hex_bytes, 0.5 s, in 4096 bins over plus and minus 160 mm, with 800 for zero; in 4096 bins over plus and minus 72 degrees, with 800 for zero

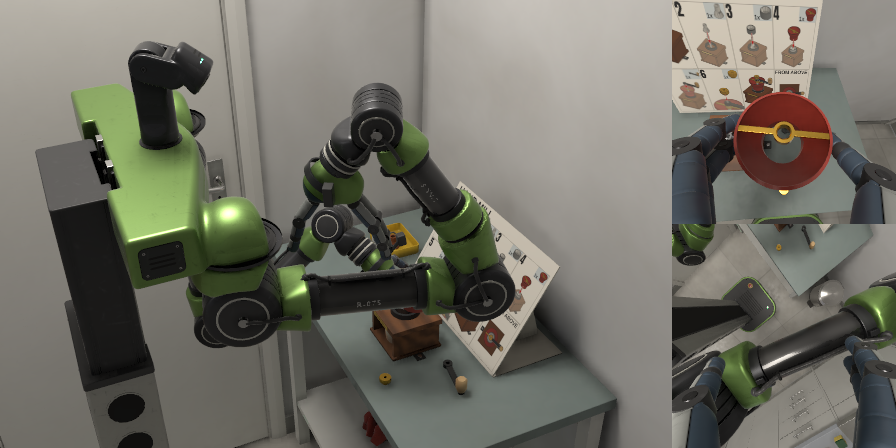R -20 719 1065, 5 100 3, 98 -4 -18, 126, tips 0 -75 146, 12 74 147, -12 74 147. L 131 1084 1432, 68 71 21, 28 1 -96, 82, tips 0 50 146, 12 -53 147, -12 -45 147. Base. Camera 2103, -2 54 84, 100 4 0

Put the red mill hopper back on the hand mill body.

8067FF80080080080000080080080080080080080080080078C3AF9B18837FF78377D800800800800800800800800800800800800
